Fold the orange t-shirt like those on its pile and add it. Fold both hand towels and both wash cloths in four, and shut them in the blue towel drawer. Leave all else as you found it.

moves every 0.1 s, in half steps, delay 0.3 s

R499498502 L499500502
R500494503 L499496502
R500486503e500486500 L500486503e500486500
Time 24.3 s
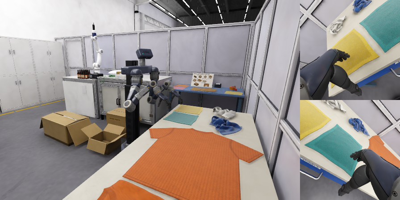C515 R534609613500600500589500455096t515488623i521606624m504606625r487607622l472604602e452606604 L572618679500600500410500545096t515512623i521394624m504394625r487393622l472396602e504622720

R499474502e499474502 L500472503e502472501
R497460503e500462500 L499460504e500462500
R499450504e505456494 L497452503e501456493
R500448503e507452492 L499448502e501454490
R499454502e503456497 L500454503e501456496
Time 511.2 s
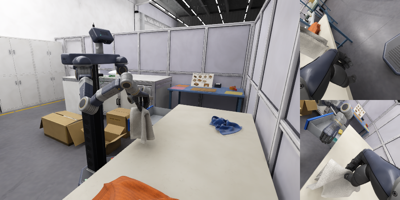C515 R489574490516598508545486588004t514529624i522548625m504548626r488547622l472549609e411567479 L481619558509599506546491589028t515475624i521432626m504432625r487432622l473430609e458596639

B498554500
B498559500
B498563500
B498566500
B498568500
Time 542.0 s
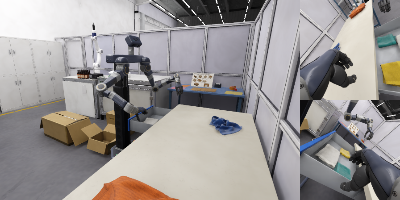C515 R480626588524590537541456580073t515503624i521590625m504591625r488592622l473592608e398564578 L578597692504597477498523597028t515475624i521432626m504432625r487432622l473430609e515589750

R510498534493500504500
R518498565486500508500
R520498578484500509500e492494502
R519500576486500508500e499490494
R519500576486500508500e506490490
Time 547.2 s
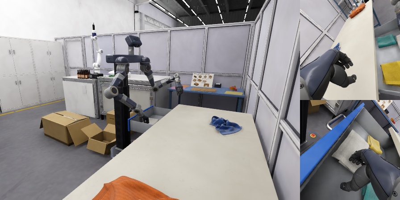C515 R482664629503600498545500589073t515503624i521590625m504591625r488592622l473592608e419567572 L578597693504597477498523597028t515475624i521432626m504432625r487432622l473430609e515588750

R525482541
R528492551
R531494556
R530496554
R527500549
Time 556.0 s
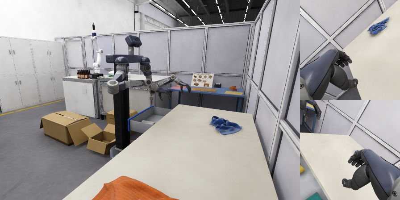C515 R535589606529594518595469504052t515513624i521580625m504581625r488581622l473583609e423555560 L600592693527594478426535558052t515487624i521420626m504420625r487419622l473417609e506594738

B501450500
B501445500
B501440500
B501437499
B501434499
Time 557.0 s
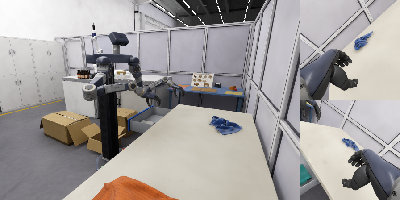C515 R505589550530594518595469503052t515513624i521580625m504581625r488581622l473583609e394555506 L571592637527594479426534558052t515487624i521420626m504420625r487419622l473417609e477594684

B501440499
B501444500
B501449500
B500455499
B500462499
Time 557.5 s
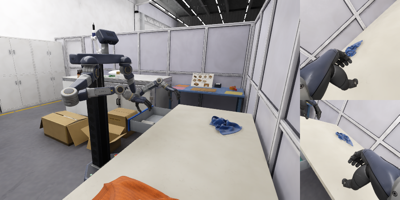C515 R488589520530594518595469503052t515513624i521580625m504581625r488581622l473583609e378555475 L554591606527594479427534558052t515487624i521420626m504420625r487419622l473417609e461594654

B501470500
B501478500
B500487500
B500495500
B505499500
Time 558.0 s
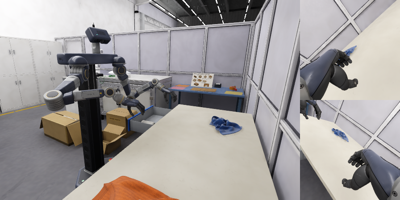C515 R479589502530594518595469503052t515513624i521580625m504581625r488581622l473583609e368555458 L545591589527594479427534559052t515487624i521420626m504420625r487419622l473417609e452594637

B514500500
B524500501
B533500501
B541500500
B547500500
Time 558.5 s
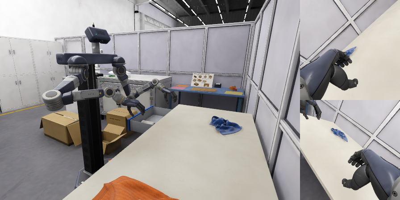C515 R483588500530594518595469503052t515513624i521580625m504581625r488581622l473583609e373555455 L549591586527594478427535558052t515487624i521420626m504420625r487419622l473417609e456594633

B551500501
B554500501
B556500501
B555500501
B552500501
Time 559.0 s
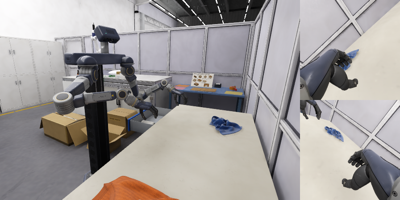C515 R506589487530594518595469503052t515513624i521580625m504581625r488581622l473583609e396555442 L572592573527594479426534558052t515487624i521420626m504420625r487419622l473417609e478594620

B547500500
B542500500
B534500500
B525500501
B516500501
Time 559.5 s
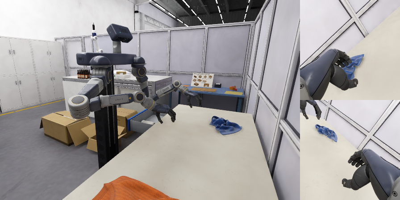C515 R530589473530594518595469503052t515513624i521580625m504581625r488581622l473583609e419555428 L596592560527594479426534558052t515487624i521420626m504420625r487419622l473417609e502594607

hold
hold
hold
hold
hold
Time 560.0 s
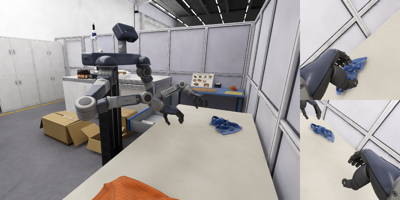C515 R537589470530594518595469503052t515513624i521580625m504581625r488581622l473583609e426555425 L603592557527594479426534558052t515487624i521420626m504420625r487419622l473417609e508594603

hold
hold
hold
hold
hold
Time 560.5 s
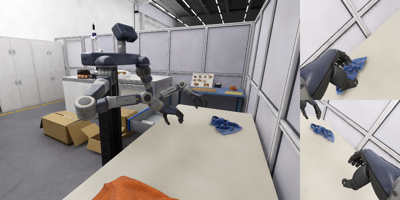C515 R537589470530594518595469503052t515513624i521580625m504581625r488581622l473583609e426555425 L603592557527594479426534558052t515487624i521420626m504420625r487419622l473417609e509594603

E502499
E517491
E541480
E559472
E556474
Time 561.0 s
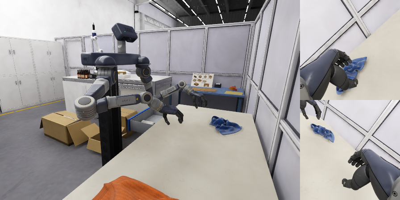C515 R537589470530594518595469503052t515513624i521580625m504581625r488581622l473583609e426555425 L602592557527594479426534558052t515487624i521420626m504420625r487419622l473417609e508594603

hold
hold
hold
hold
hold
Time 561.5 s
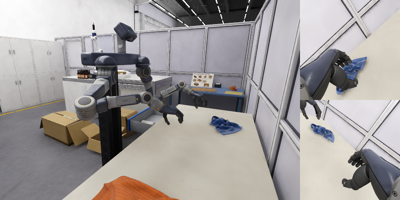C515 R537589470530594518595469503052t515513624i521580625m504581625r488581622l473583609e426555425 L602592557527594479426535558052t515487624i521420626m504420625r487419622l473417609e508594603

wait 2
B500500502
B501501510
B502503524
B503504538
B504506550
B505507559
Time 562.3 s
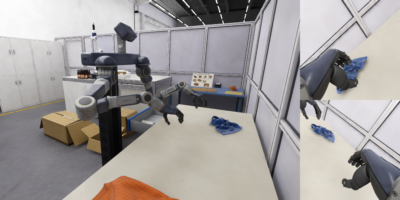C515 R539589472529594519595469505052t515513624i521580625m504581625r488581622l473583609e431555425 L602591560528594479425534556052t515487624i521420626m504420625r487419622l473417609e507594606

B505508566
B505508571
B506508573
B506508572
B505508568
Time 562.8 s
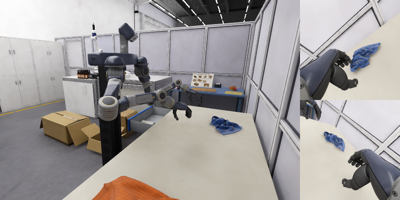C515 R557589497524594525592469526052t515513624i521580625m504581625r488581622l473583609e464555428 L600592596531594486415534539052t515487624i521420626m504420625r487419622l473417609e496594622

B504507561
B504506552
B504505541
B502503528
B501501513
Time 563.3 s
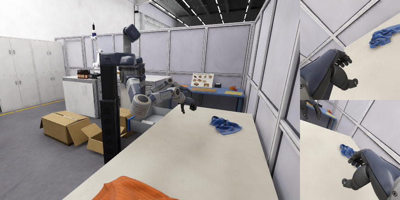C515 R570589530517594530582469548052t515513624i521580625m504581625r488581622l473583609e496555439 L587592638534594494408535516052t515487624i521420626m504420625r487419622l473417609e481594635

hold
hold
hold
hold
hold
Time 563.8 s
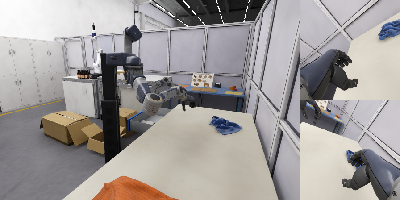C515 R573589539515594531579469554052t515513624i521580625m504581625r488581622l473583609e503555442 L582592648534594496407535510052t515487624i521420626m504420625r487419622l473417609e478594637

R497502501 L497502501
R498512499e502512501 L498512499e502512501
R499528497e502528501 L498528499e501530503
R498542499e502542501 L498542499e500542500
R498548499e499546502 L498548499e499544497
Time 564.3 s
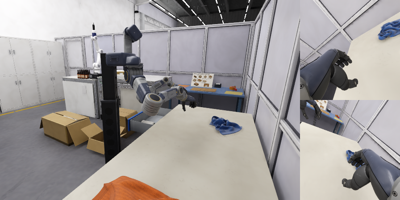C515 R573590539515594531579469553052t515513624i521580625m504581625r488581622l473583609e503556442 L582592648534594496407535510052t515487624i521420626m504420625r487419622l473417609e478595637

R498548499e499546502 L498548499e499542497
R498540499e502542501 L498540499e502540501
R497526501e504532499 L498524499e506536506
R497508501 L498508499e504518506
hold
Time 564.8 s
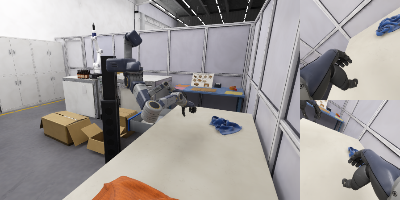C515 R573602539515594531579469553052t515513624i521580625m504581625r488581622l473583609e503568442 L582604648534594496407534510052t515487624i521420626m504420625r487419622l473417609e477607636

hold
hold
hold
R498500499 E497500
E479500
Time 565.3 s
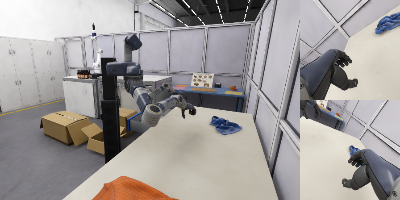C515 R573604539515594531579469553052t515513624i521580625m504581625r488581622l473583609e503570442 L582606648534594496407535510052t515487624i521420626m504420625r487419622l473417609e478609637

E455500
E440500
E447500
hold
hold
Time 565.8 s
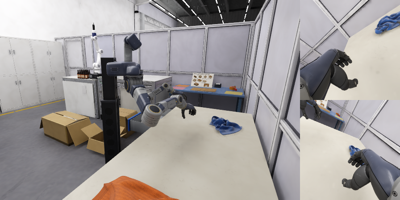C515 R573604539515594531579469553052t515513624i521580625m504581625r488581622l473583609e503570442 L582607648534594496407534510052t515487624i521420626m504420625r487419622l473417609e478609637

hold
hold
hold
hold
hold
R513498489498502502500 L517498473498496502500
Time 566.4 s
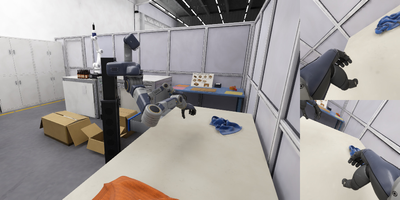C515 R573604539515594531579469553052t515513624i521580625m504581625r488581622l473583609e503570442 L582607648534594496407534510052t515487624i521420626m504420625r487419622l473417609e478609637

R529500478498506504500 L539498448494494506500
R537500474498506504500 L547500436494494508500
R538500472498506504500 L546500434494492506500
R538500472498508504500 L542498434494492506500
R540502472498508504500 L539496436494494506500
R542502472498506504500 L537498436492494506500
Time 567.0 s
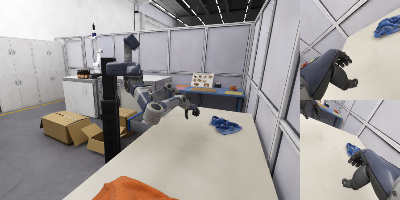C515 R580604534514595529582473551052t515513624i521580625m504581625r488581622l473583609e506566442 L592607635530595493405530503052t515487624i521420626m504420625r487419622l473417609e486607638

R544502472498506506500e522476503 L537498436492492506500
R544502472496506506500 L538500434494492506500
R544502470496506504500 L536500434494492506500
R546504470498506504500 L534500434494494506500e550478493
R548508470498508504500 L534500434496494506500
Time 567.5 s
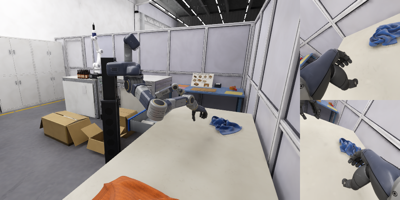C515 R592605526510596526586478546052t515513624i521580625m504581625r488581622l473583609e511561443 L603607617524596489403524495052t515487624i521420626m504420625r487419622l473417609e498602637

R552510471496506506500 L532504434498494508500
R554512469496506506500 L530508431498494508500
R556516467498506506500e531498524 L530512431498494506500
R556518467498506506500e535498528 L528512429496494506500
R556518467496506504500e534500530 L526512429496494508500
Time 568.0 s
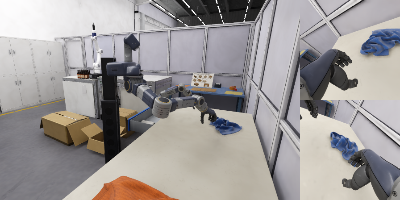C515 R606608517507597522590484542052t515513624i521580625m504581625r488581622l473583609e517560447 L612608598518597486402516488052t515487624i521420626m504420625r487419622l473417609e512596632

R554518469496506504500 L521512435498494506500
R533512482 L512506461498496502500
L503500488
L496498502
R496496502 L496498502500500500500
